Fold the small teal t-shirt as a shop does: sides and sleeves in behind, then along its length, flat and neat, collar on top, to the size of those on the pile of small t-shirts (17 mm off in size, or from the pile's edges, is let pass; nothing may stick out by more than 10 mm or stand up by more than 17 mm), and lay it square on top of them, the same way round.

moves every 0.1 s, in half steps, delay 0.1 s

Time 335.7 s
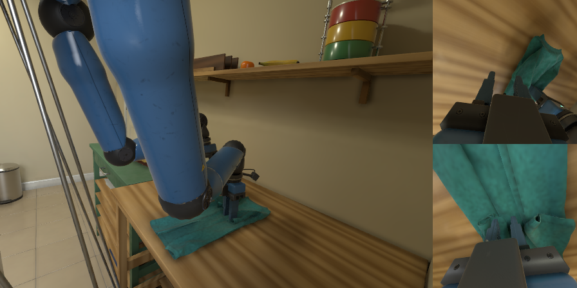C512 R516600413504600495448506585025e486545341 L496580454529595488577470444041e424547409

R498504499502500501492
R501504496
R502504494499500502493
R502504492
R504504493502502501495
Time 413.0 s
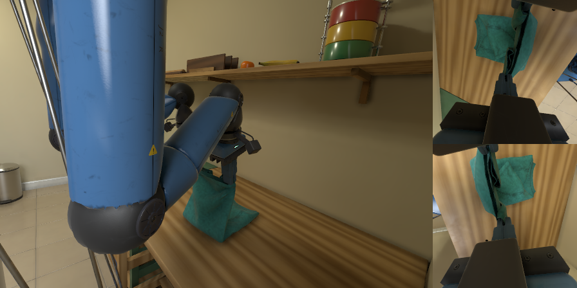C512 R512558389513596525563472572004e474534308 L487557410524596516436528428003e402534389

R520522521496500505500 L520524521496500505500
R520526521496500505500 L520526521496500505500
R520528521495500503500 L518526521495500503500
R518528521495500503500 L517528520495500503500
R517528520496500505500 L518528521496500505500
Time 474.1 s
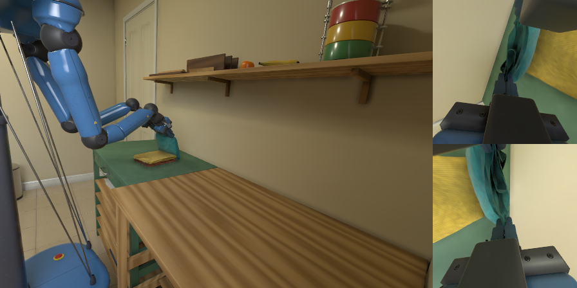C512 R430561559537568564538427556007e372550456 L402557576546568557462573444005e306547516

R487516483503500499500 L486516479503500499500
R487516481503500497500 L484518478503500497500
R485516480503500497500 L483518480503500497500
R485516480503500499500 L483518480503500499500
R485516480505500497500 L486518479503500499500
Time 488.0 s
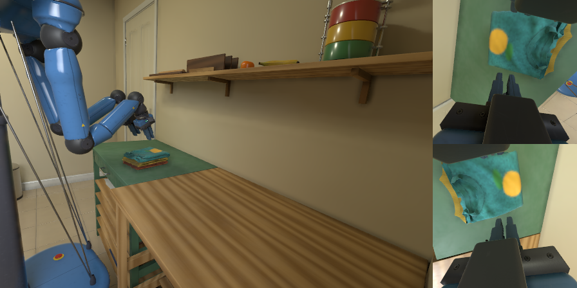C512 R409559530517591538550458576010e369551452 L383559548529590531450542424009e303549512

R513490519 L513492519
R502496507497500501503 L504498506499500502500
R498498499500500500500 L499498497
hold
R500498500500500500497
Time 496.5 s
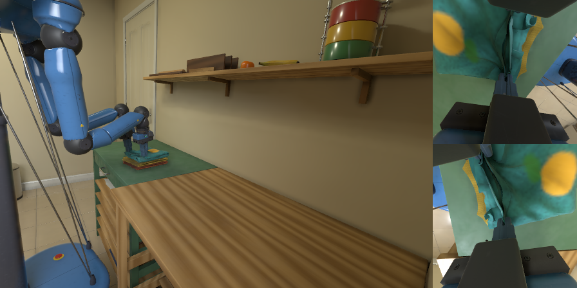C512 R402583519502599515555486582003e365552444 L374583535514599508445514418004e294551510

L500506500
L499514497499500502500
L497516497497500501500
L497512497497500501500
L497510497497500501500
L499508496497500503516
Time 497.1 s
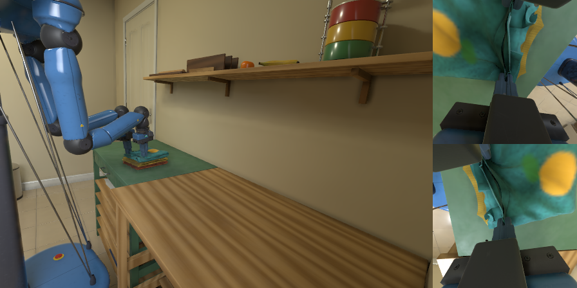C512 R402583519502599515555486582003e365552444 L374586534512599506445512417004e293551510

L497504495497500503500
L497502497497500501528
L497502497497500501500
L497500497498500499525
L499496497500500500500
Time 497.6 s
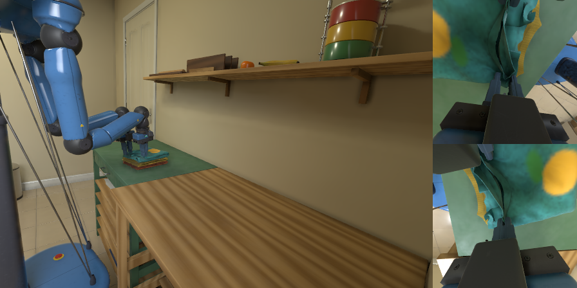C512 R402583519502599515555486582003e365552444 L373587533511599503445509417034e293551510

L499498497
hold
hold
L500498500
hold
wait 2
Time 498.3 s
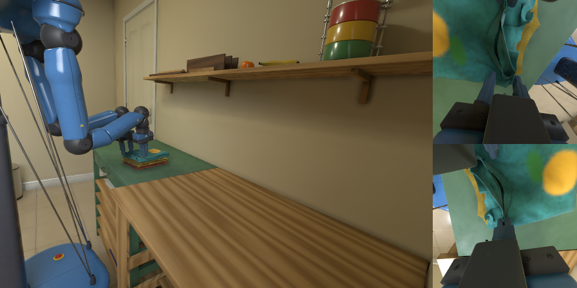C512 R402583519502599515555486582003e365552444 L373587533511599504445509417038e293551510

L503498503501500498494
L504496506503500497500
L503496503506500496500
L500500500508500496500
L498506499
L498510499
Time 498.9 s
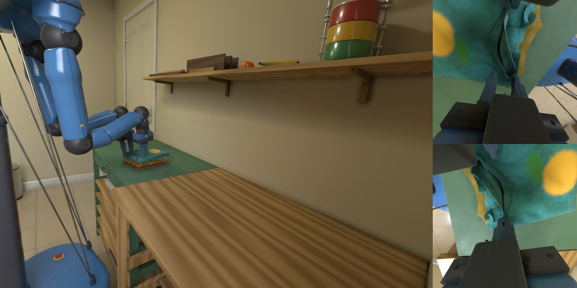C512 R402583519502599515555486582003e365552444 L374586534513599508445514417032e292551509

L500512500
L500512500
hold
hold
L500500500500500500494
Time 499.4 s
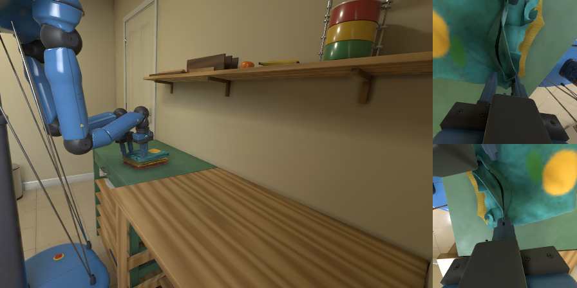C512 R402583519502599515555486582003e365552444 L374589534513599508445514417032e291551509

hold
L500500500500500500494
hold
L500500500500500500493
L499500497
L497498495500500500490
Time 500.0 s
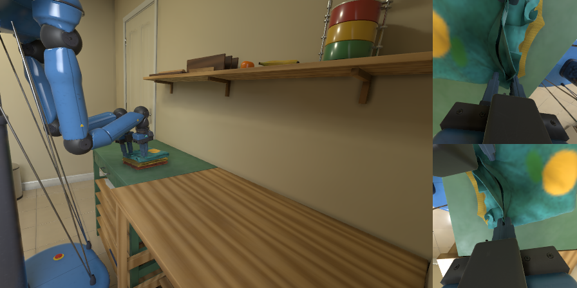C512 R402583519502599515555486582003e365552444 L373589534513599508445514417026e291551509

L496498494500500500490
L496500494500500500490
L496500494
L496498494500500500491
L496500492500500500492
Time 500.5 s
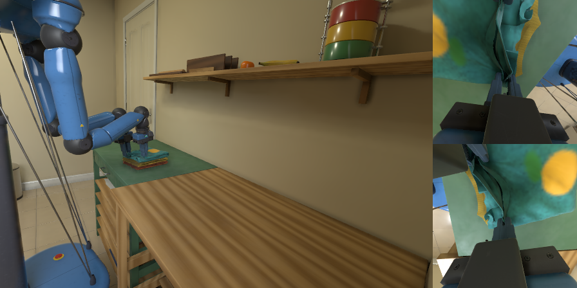C512 R402583519502599515555486582003e365552444 L372588532514599508445514418009e290552508

L496500492500500500495
L496500494
L496500494
hold
hold
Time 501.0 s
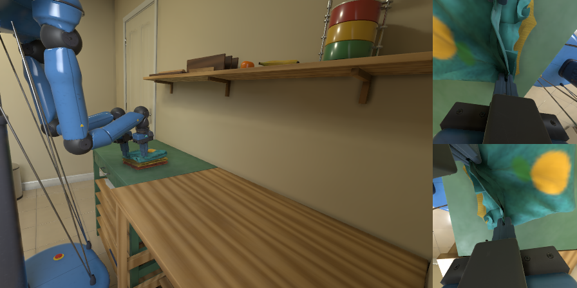C512 R402583519502599515555486582003e365552444 L372588531514599508445515418004e289552508

L500494500500500500490
L499488502
L499484502503500499500
L501482503
L502482501503500499500
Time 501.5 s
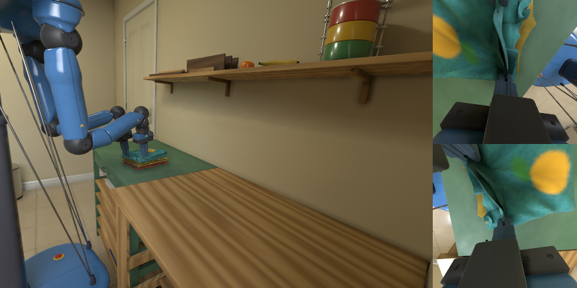C512 R402583519502599515555486582003e365552444 L372585531515598509446516418003e289552508

L502484501503500499500
L502490501
hold
hold
hold
R500490500506500496500 L499490504506500496500
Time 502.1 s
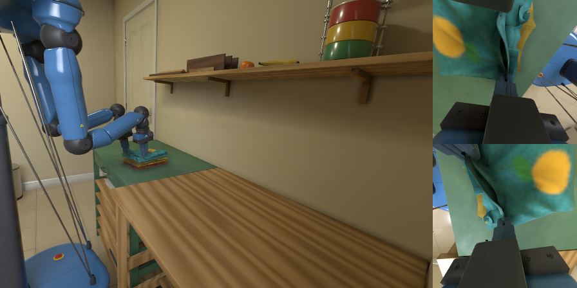C512 R402583519502599515555486582003e365552444 L372583531515598510446517418003e290552508

R500482500511500491500 L500480506511500493500
R498480499514500490500 L501478504511500493500
R499480497513500492500 L501480504511500493500
R501480498513500492500 L503482505511500493500
R503482499511500493500 L504482506508500494500
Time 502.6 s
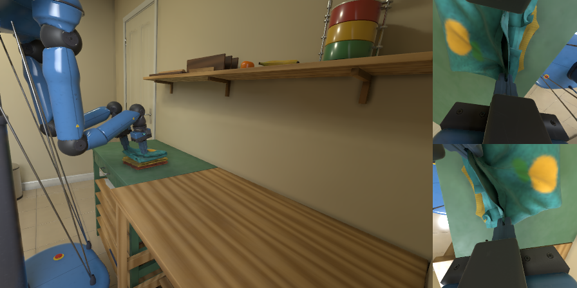C512 R402578519509596526554473580003e362552438 L372578533521596519447527420003e288552507

R502482501511500493500 L503482505508500494500
R500484500509500492500 L502482507508500494500
R500484500508500494500 L501484504508500494500
R500484500508500494500 L501484504510500495500
R502484501508500494500 L503484503508500494500
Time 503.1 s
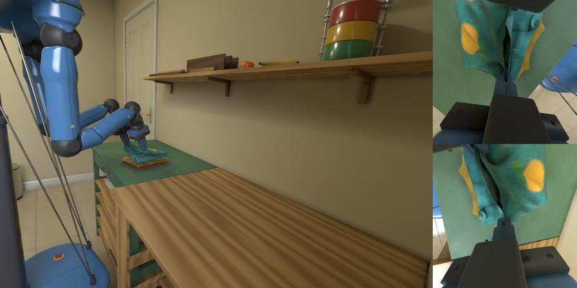C512 R403573519515593534552463577003e360552434 L373573534526593527449536422003e286552506

R502486501508500494500 L503486503508500494500
R502486501508500496500 L503486505508500496500
R500488500505500497500 L503488505506500496500
R500492500503500497500 L501492503
L500498500503500499500
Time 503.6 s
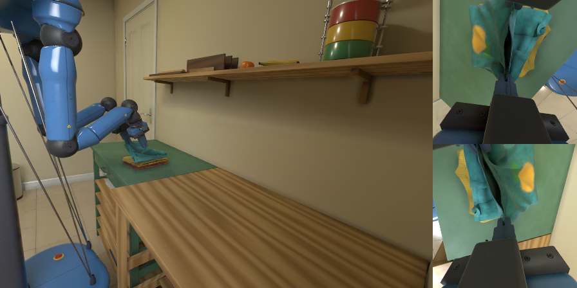C512 R403570519518590540550456575003e359552432 L374570535530590532450543425003e285552506

R500500500500500500500
hold
hold
hold
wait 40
R500502500 L498500499
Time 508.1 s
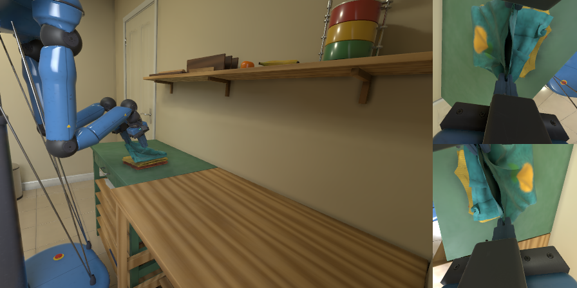C512 R403570519519590540550456575003e359552432 L374570535530590533450544425003e285552506

R499512497 L497508497497500503500
R498522493497500501500 L498518493492500504500
R498524493 L498522493492500506500
R497524495497500501500 L496522492492500506500
R497524495497500501500 L498518493492500504500
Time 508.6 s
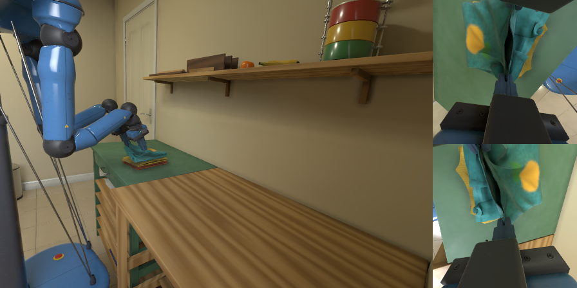C512 R403575518518591539550458576003e357552430 L373574534526592528449538423003e286552506

R497524495497500501500 L497516495492500504500
R497524495497500501500 L497516497494500504500
R499522496497500501500 L497516495494500504500
R501522496499500502500 L499516496492500504500
R501522498499500502500 L499516497492500506500
